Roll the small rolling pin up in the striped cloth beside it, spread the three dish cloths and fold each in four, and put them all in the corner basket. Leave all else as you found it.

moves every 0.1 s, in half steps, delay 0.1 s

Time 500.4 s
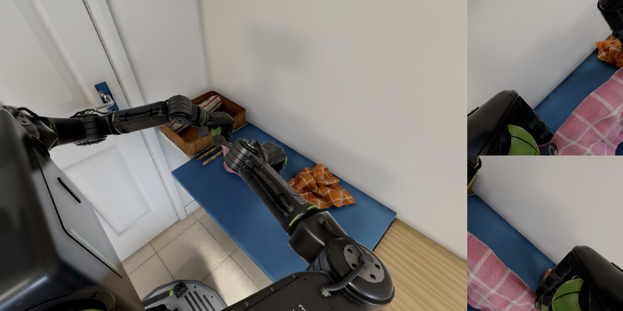C545 R525635370513598515563481575000t512538625i517552626m504551626r487547622l473549609e539587277 L493635406517598510416519449000t515467623i517453624m503454625r488453622l472451609e389604385

R533494521523500482500 L534494524516496476500
R536498524523500482500 L536498526517496474500
R537500522523498482500 L534498524517496474500
R533498521523498482500 L533496521516496476500
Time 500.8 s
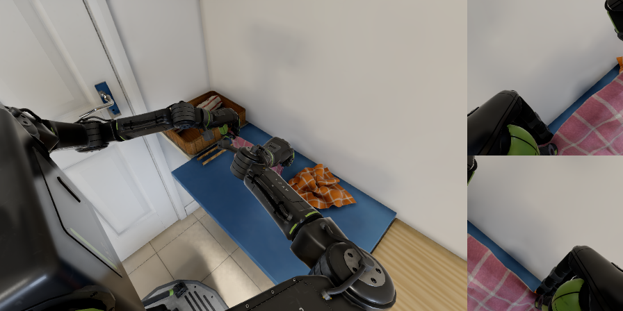C545 R534634377526591532557459571000t512538625i517552626m504551626r487547622l473549609e539589275 L502633413535591523424542450000t515467623i517453624m503454625r488453622l472451609e391610381

R528498517520500483500 L528498517513498479500
R523500514514500488500 L522498516512498483500
R518498510511500491500 L517498512508498488500
R509498505508500494500 L510498503504498493500
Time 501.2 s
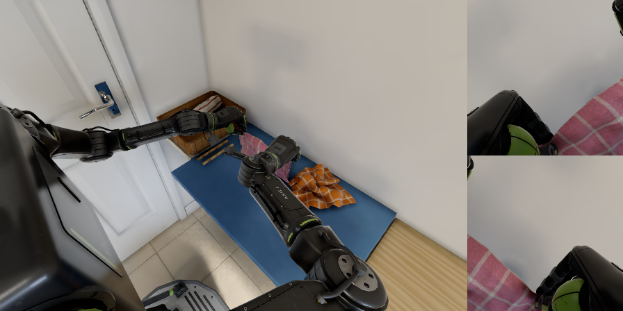C545 R539634381534584542553446565000t512538625i517552626m504551626r487547622l473549609e538592274 L507633417545584531431555453000t515467623i517453624m503454625r488453622l472451609e394615376

R503498499 L503496499
hold
L499496497
hold
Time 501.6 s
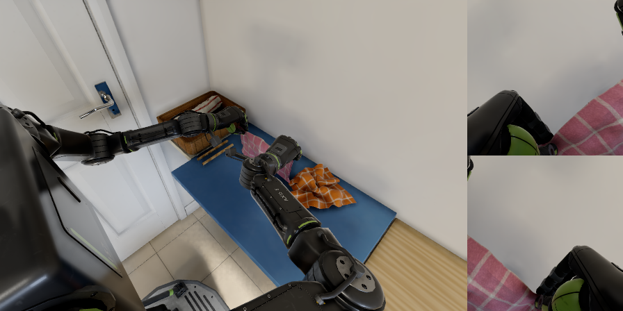C545 R540634382535583543552444565000t512538625i517552626m504551626r487547622l473549609e537593274 L508633417546583532432556453000t515467623i517453624m503454625r488453622l472451609e394616376

hold
hold
hold
hold
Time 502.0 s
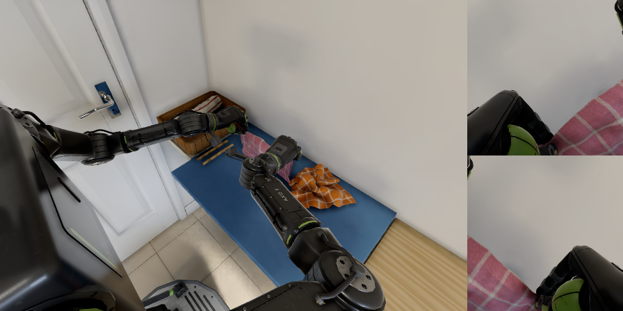C545 R540634382535583543552444565000t512538625i517552626m504551626r487547622l473549609e537593274 L508633417546583532432556453000t515467623i517453624m503454625r488453622l472451609e394615376

hold
hold
hold
hold
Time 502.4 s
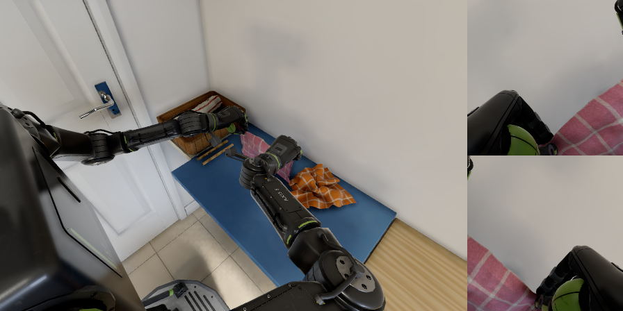C545 R540634382535583543552444565000t512538625i517552626m504551626r487547622l473549609e537593274 L508633417546583532432556453000t515467623i517453624m503454625r488453622l472451609e394615376

R496504492 L496502492
R492510487e502502494 L490508486
R486516479e501506490 L486516479501498498500
R483518474503500499500e500512487 L483518476503496499500
R481524473 L481520473503496499500
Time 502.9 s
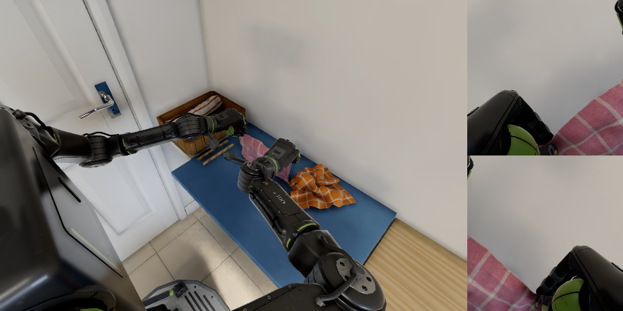C545 R538636380535583543552444565000t512538625i517552626m504551626r487547622l473549609e538593273 L506635415546583532432556453000t515467623i517453624m503454625r488453622l472451609e392617373

R481524473501500498500 L481520473501496498500
R478520476 L479520474501498498500
R476518476503500499500 L476518476
R476518476 L474518477501500498500
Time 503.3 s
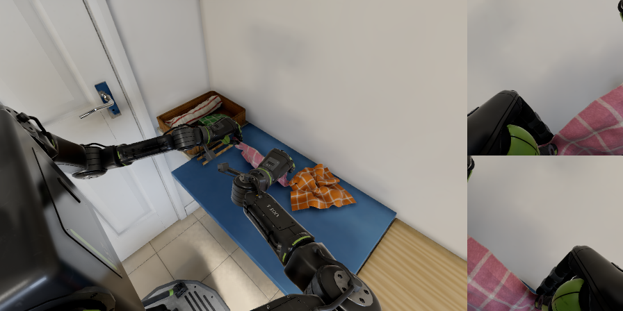C545 R534641374536582544551443564000t512538625i517552626m504551626r487547622l473549609e537597270 L502640410546582534434558452000t515467623i517453624m503454625r488453622l472451609e388622367

R474518475 L474516475
R476518476 L476518476503500499500e476506478
R476518476501500498500 L476518476
R478518476503500499500 L476518478501500498500
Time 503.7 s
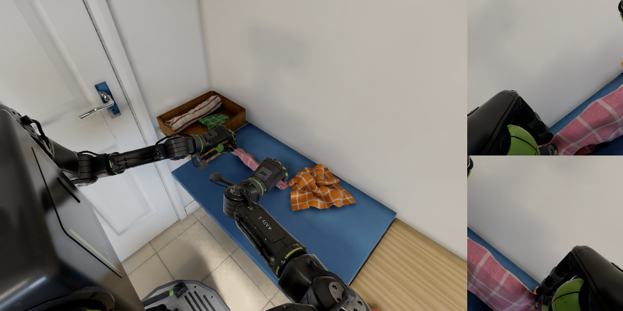C545 R528645370536582545551442564000t512538625i517552626m504551626r487547622l473549609e535601267 L496644405547581535435559452000t515467623i517453624m503454625r488453622l472451609e383624361

R476520476503500499500e494514492 L476520478501500498500
R476520476503500497500e494514494 L476520476503500497500
R476520478e490516493 L476518476
R476522478503500499500e488518490 L476518476
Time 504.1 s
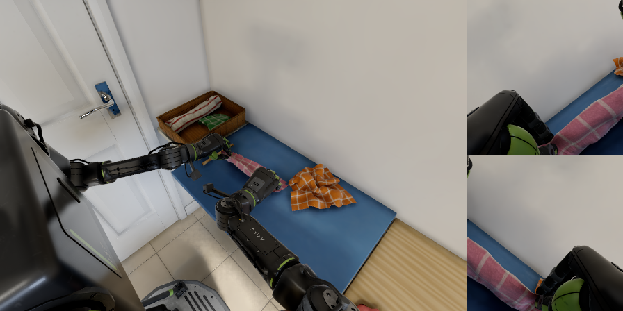C545 R523650364538580547550440562000t512538625i517552626m504551626r487547622l473549609e533606265 L491649400549580536436561453000t515467623i517453624m503454625r488453622l472451609e376626353

R476520478503500499500e488516490 L476520478501500498500
R476520476e490516491 L476520478
R476518476e490514491 L476518478
R478518476e490514491 L478518478
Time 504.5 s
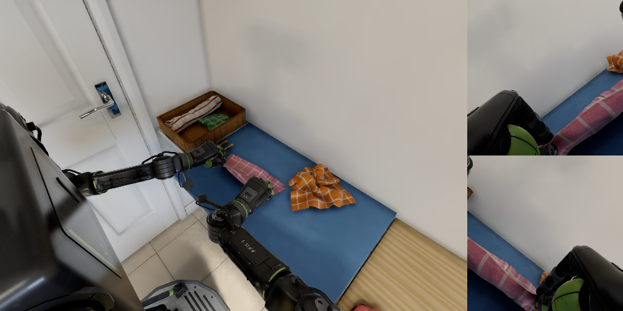C545 R518654360538579548550439562000t512538625i517552626m504551626r487547622l473549609e531608263 L486653396549579536436561453000t515467623i517453624m503454625r488453622l472451609e373627347

R481514481e492512493 L481516479
R484512484e493510496 L484512484
R487510488 L489506488
L494502494
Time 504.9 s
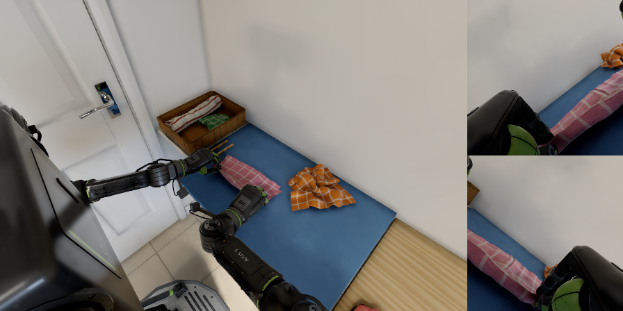C545 R514658356538579547550439562000t512538625i517552626m504551626r487547622l473549609e529611261 L482657392549579536436561453000t515467623i517453624m503454625r488453622l472451609e370628340

L497500497
hold
hold
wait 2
Rt505523491i503487495m501496497r500502500l499502500 Lt502483494i502510496m501503498r499498500l499498500
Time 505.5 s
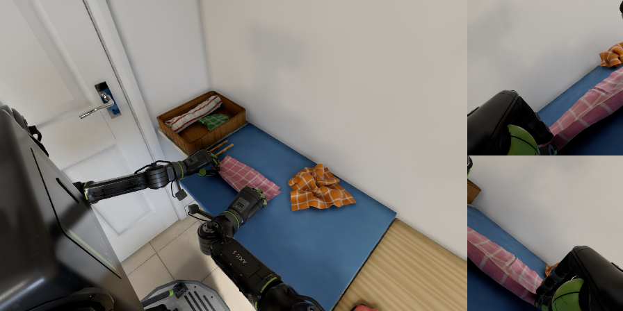C545 R514659356538579547550439562000t512538625i517552626m504551626r487547622l473549609e529612261 L481658391549579536436561453000t515467623i517453624m503454625r488453622l472451609e370628339

Rt504508496i503498499m500505499r500508500l498511501 Lt501493498i503498500m500492500r499489501l498491501
R499498497t502491499i502513500m500512500r500518501l498518501 Lt500505501i503482502m500483501r499480500l499479501
Rt501485499i501517500m500516500r499520500l500518500 L499496497501500498500t500510501i502478501m500479501r500480500l501479500
Rt501483500i501519500m500515500r501514500l501510499 Lt500513501i501480500m501484500r501487499
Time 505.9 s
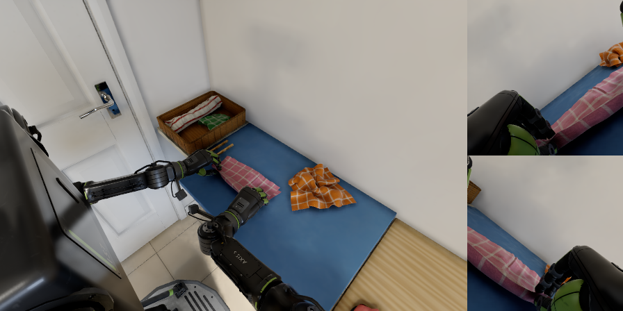C545 R514659356538579547550439562007t515536624i520557626m504559625r487559622l471562610e529612261 L481658391549579536436561453009t515467623i520444626m504443625r487439622l471437611e370628339

R499498497t500490500i501510499r501508499l501507499 Lt500507500i501490499m500491499r501494499
Rt500497500i500503499m500504500l501505499 L501498498i500497500m500496500
Lr500499500
hold
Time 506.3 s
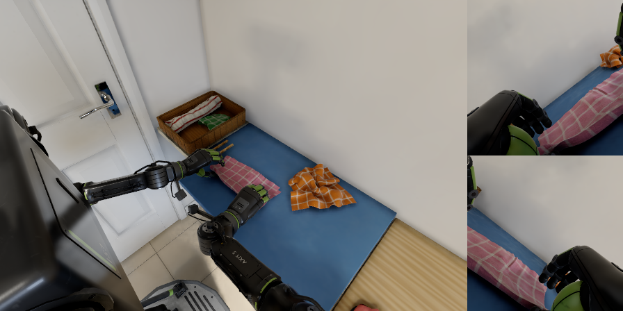C545 R513659356538579547550439562033t515523624i521571625m504571625r488571621l472573609e529612261 L481658391550579536437562453033t515477624i521429626m504429626r488429621l473427610e370628339

R499498497 L499498496
hold
R497496495 L497498497
L497496497
R497498495 L497496497
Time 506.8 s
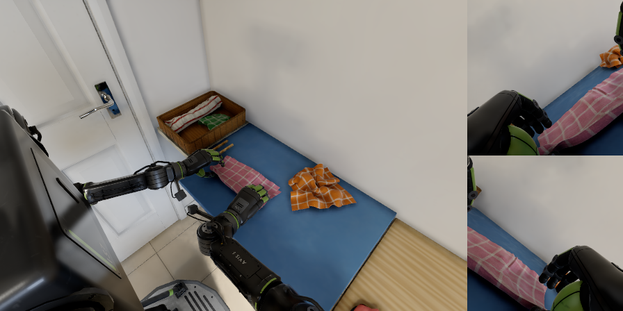C545 R513658355538579547550439562033t515523624i521571625m504571625r488571621l473573609e529612261 L481658391550579536437562453033t515477624i521430626m504429626r488429622l473427610e369628338

hold
L499498497
hold
L499498496
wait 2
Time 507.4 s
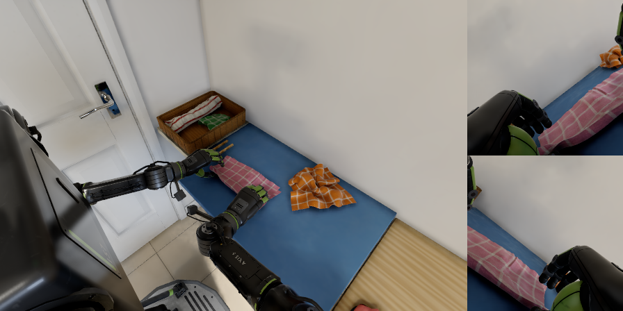C545 R513659355538579547550439562033t515523624i521571625m504571625r488571621l473573609e529612261 L481658391550579536437562453033t515477624i521430626m504429626r488429622l473427610e369628338

hold
R497480491499498502500t500495500i500505500m500505500r500505500l500505500 L496480492499498502500t500506501i500494500m500494500r500494500l500494500
R497462482497496503500 L497464484499498504500
R511450472490494505500 L509454478496502507500t500505500
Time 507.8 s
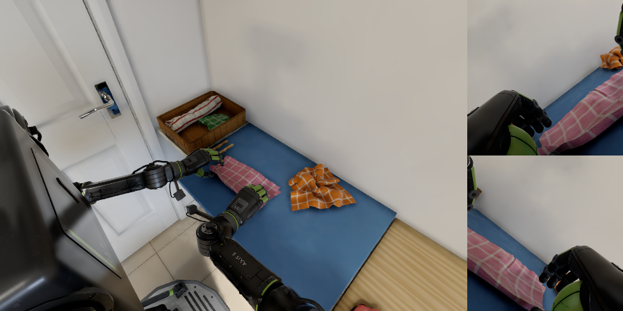C545 R512655354537580547549440563039t515520624i521574625m504575625r488575621l472576609e531610259 L480654389549580536436561453041t515481625i521425626m504425626r488425622l473423610e368627340

R527448462484490510500m500501500e553448465 L529452476494508511500
R541446458481486513500e563430453 L546456475491514516500
R548450456479486514500e559424446 L554464475490518518500
R549454459479486514500e549424444 L553470477490522518500
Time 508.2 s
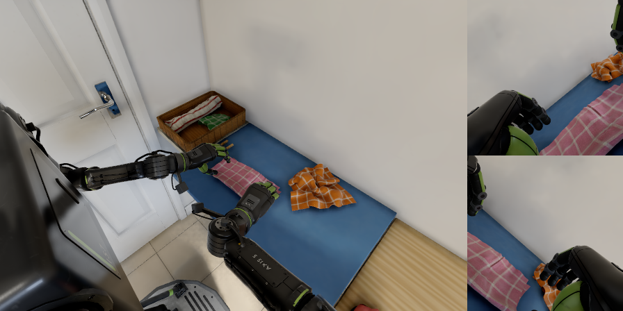C545 R520644345526589538548454574042t515518624i521575625m504576625r488576621l472578609e543597250 L489646384543586527426551455044t515483624i521424626m504424626r488423622l473422610e374624356

R541460465481486513500e539430451 L546474481490524518500
R529470476486488510500 L531482489493526515500
R518482485490492505500 L518492495496528513500
R512488489492494504500 L513498500498528512500
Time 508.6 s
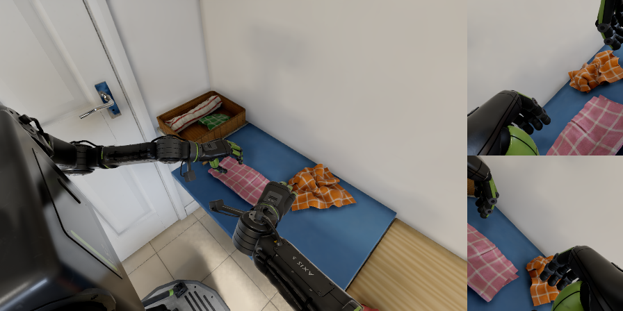C545 R527639339516594530544466583042t515518624i521575625m504576625r488576621l472578609e549586242 L496643381536592515414539468044t515483624i521424626m504423626r488423622l473422610e382617372

R511488491493494502500 L515496500498528512500
R515488492493494502500 L515496500498530512500
R513488492492494504500 L516498501498530512500
R514488490492494504500 L515498500496528511500
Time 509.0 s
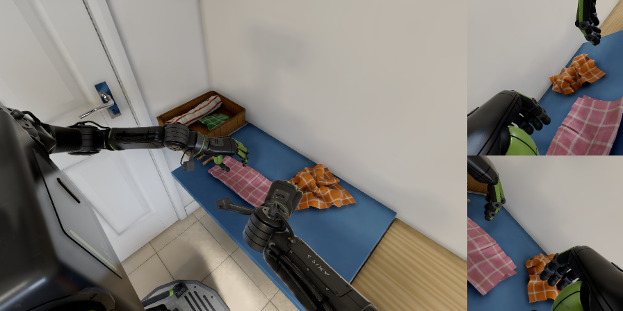C545 R529637338513596526541471587042t515518624i521575625m504576625r488576621l472578609e551581239 L500643381530595507406531487044t515483624i521424626m504423626r488423622l473422610e387607382

R514488490492494504500 L515496499496528511500
R514488490495494503500 L515496499498528514500
R513488492495494503500 L515498499498528512500
R511490491492494504500 L513498498498530512500
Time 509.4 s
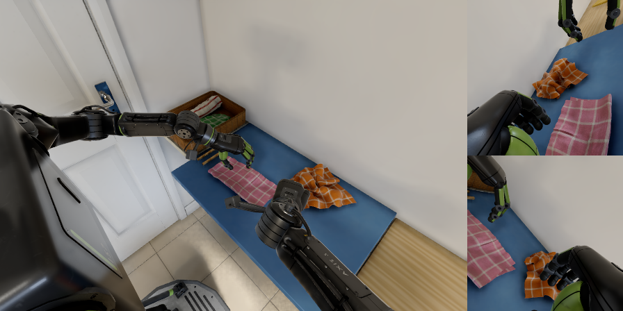C545 R532635336509597521538477590042t515518624i521575625m504576625r488576621l472578609e552576236 L503643381522598500403521507044t515483624i521424626m504423626r488423622l473422610e394600389

R511490493493496502500 L511500499499530510500
R506492494496496501500 L507502498501530509500
R504494495497498501500 L503506497503530509500
R503494497497498501500 L501506498504530508500
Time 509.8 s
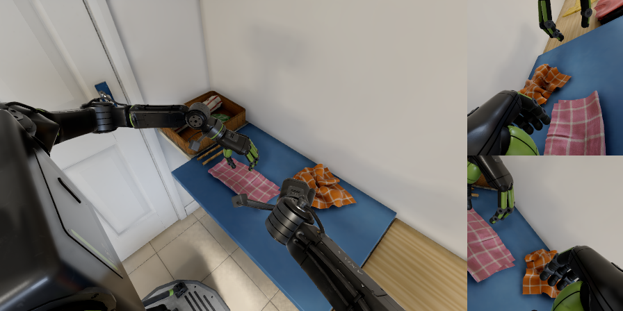C545 R534633335507598518536481591042t515518624i521575625m504576625r488576621l472578609e552573235 L505644381513599497405514529044t515483624i521424626m504423626r488423622l473422610e401597391

R503494499497498501500 L501508498504530508500
R503496499497498501500 L499508497504530508500
R503498497497498501500 L501506498504530506500
R503496497496498501500 L501508498504530506500
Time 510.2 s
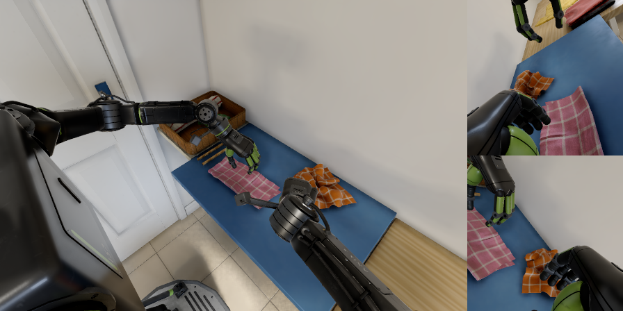C545 R535633334506599516534483592042t515518624i521575625m504576625r488576621l472578609e553571235 L505646381508600497413508550044t515483624i521424626m504423626r488423622l473422610e407596391

R503494497 L501508498504530508500
R503496499497500501500 L499508497504528508500
R503498497497500501500 L500506500504524506500
R501496498497498501500 L498504499503520505500
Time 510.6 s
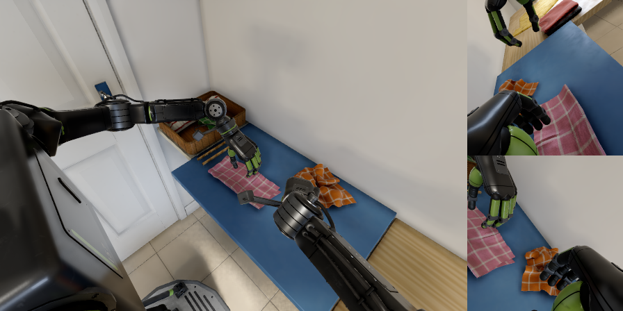C545 R536633334505599514534485593042t515518624i521575625m504576625r488576621l472578609e553570235 L505648381502600499425502566044t515483624i521424626m504423626r488423622l473422610e414596391

R501496498e503488505 L499502497501516504500e523490499
hold
hold
hold
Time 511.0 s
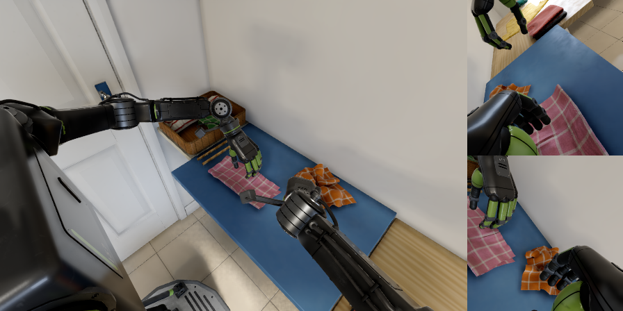C545 R536632334505599513533486593042t515518624i521575625m504576625r488576621l472578609e553568236 L505649381500600499430501572044t515483624i521424626m504423626r488423622l473422610e416594391

hold
hold
R496498501 L497500501
hold
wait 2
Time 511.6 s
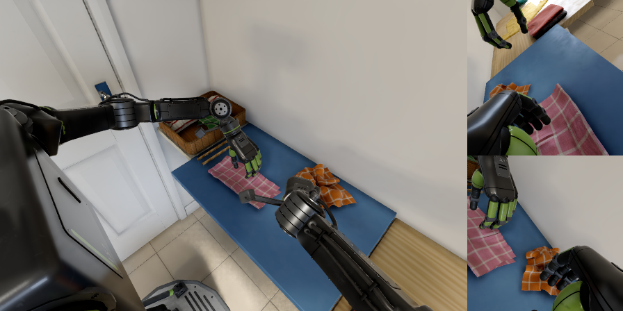C545 R536632334505599513533486593042t515518624i521575625m504576625r488576621l472578609e553568236 L505649381500600499430500571044t515483624i521424626m504423626r488423622l473422610e416594391

L496510499
L496524501500498500500
L496532501500496500500
L498530499501496498500
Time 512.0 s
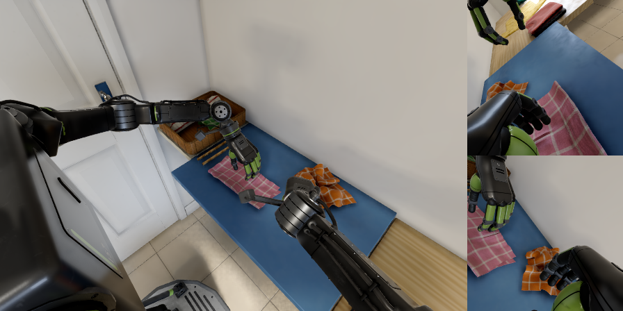C545 R536632334505599513533486593042t515518624i521575625m504576625r488576621l472578609e553568236 L504653382500600499429500571044t515483624i521424626m504423626r488423622l473422610e416596390

L497528501
L497526501500498500500
L498516499500498500500
hold
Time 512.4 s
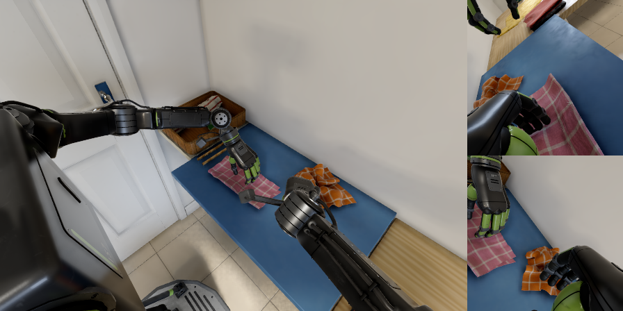C545 R536632334505599513533486593042t515518624i521575625m504576625r488576621l472578609e553568236 L504659382500600499428501569044t515483624i521424626m504423626r488423622l473422610e416598389

hold
hold
L498504499
L498512499
L499516497
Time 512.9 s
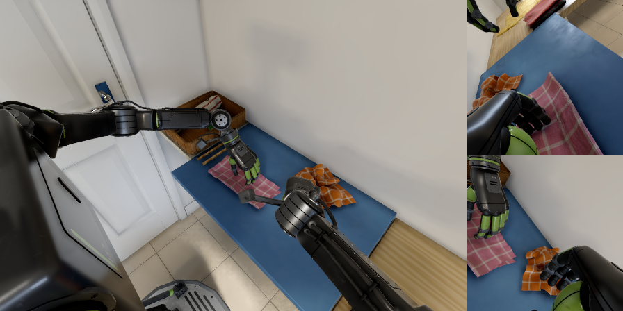C545 R536632334505599513533486593042t515518624i521575625m504576625r488576621l472578609e553568236 L504660382500600500428501569044t515483624i521424626m504423626r488423622l473422610e416599388

L499512497
L498506499
hold
hold
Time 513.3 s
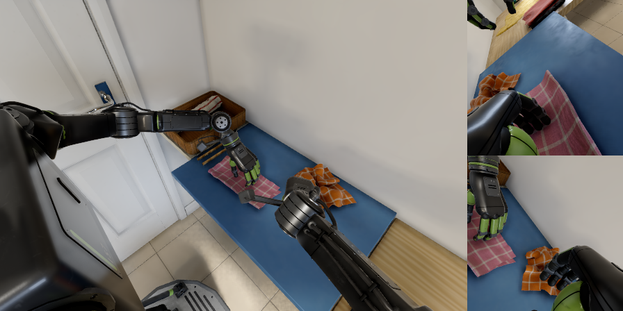C545 R536632334505599513533486593042t515518624i521575625m504576625r488576621l472578609e553568236 L504662382501600500428501569044t515483624i521424625m504424625r488423622l473422610e417600387

Lt500495500i500505500m500505500r500505500l500503500
hold
Lt500495500i500505500m500505500r500505500l500503500
Lt500496500i500505500m500505500r500505500l500503500
Lt500496500i500505500m500505500r500505500l500503500
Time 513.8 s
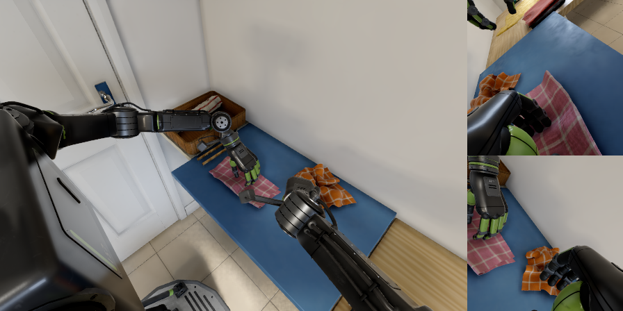C545 R536632334505599513533486593042t515518624i521575625m504576625r488576621l472578609e553568236 L504662382501600499428501569036t515479624i521428625m504429625r488429622l473425610e417600387

Lt500496500i500505500m500505500r500505500l500504500
Lt500496500i500505500m500505500r500505500l500504500
Lt500496500i500505500m500505500r500505500l500504500
Lt500495500i500506500m500505500r500505500l500505500
